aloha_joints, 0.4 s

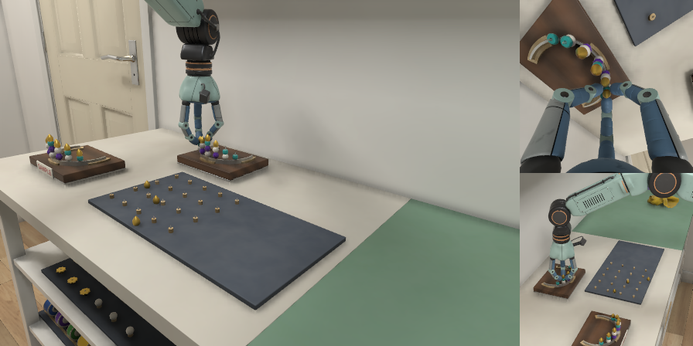R joints -21 61 48 -3 64 -94, 623 244 70, 1 1 -100, -44 90 0, 14, tips 0 -15 146, 14 7 145, -13 8 146. Torso joints 286. Base. Camera 57 -414 303, 72 60 -35, 65 -76 4
[-0.362, 1.067, 0.841, -0.046, 1.109, -1.647, 0.10, 0.000, -0.015, 0.146, 0.014, 0.007, 0.145, -0.013, 0.008, 0.146, 0.286, 0.000, 0.000, 0.000]

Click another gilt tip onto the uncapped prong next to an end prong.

[-0.364, 1.020, 0.878, -0.046, 1.118, -1.662, 0.16, 0.000, -0.018, 0.147, 0.016, 0.009, 0.147, -0.016, 0.009, 0.147, 0.286, 0.000, 0.000, 0.000]
